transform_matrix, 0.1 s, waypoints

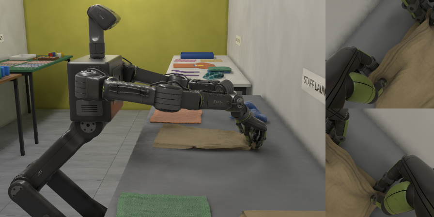R 666 -71 28, 1 16 -99, 93 37 7, 1, tips 15 35 125, 20 51 126, 6 52 127, -13 50 122, -28 48 109. L 647 73 17, -3 -4 -100, -95 30 2, 0, tips 19 -49 120, 22 -63 126, 4 -56 124, -12 -53 122, -28 -56 109. Base. Camera 434 -1586 539, -9 97 -24, 100 9 -1
right matrix: -0.374 0.927 0.010 0.666 0.916 0.368 0.158 -0.071 0.143 0.068 -0.987 0.028; gripper: 0.001; thumb: 0.015 0.035 0.125; index: 0.020 0.051 0.126; middle: 0.006 0.052 0.127; ring: -0.013 0.050 0.122; little: -0.028 0.048 0.109
left matrix: -0.295 -0.955 -0.033 0.647 -0.954 0.297 -0.039 0.073 0.047 0.020 -0.999 0.017; gripper: 0.000; thumb: 0.019 -0.049 0.120; index: 0.022 -0.063 0.126; middle: 0.004 -0.056 0.124; ring: -0.012 -0.053 0.122; little: -0.028 -0.056 0.109
base: 0.000 0.000 0.000

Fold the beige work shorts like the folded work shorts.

right matrix: -0.372 0.928 0.013 0.667 0.917 0.366 0.156 -0.071 0.140 0.070 -0.988 0.028; gripper: 0.000; thumb: 0.019 0.069 0.109; index: 0.019 0.031 0.117; middle: 0.005 0.041 0.120; ring: -0.012 0.047 0.121; little: -0.027 0.048 0.109
left matrix: -0.308 -0.950 -0.045 0.646 -0.950 0.310 -0.032 0.073 0.044 0.033 -0.998 0.012; thumb: 0.019 -0.065 0.111; index: 0.020 -0.042 0.118; middle: 0.004 -0.050 0.121; little: -0.028 -0.055 0.109
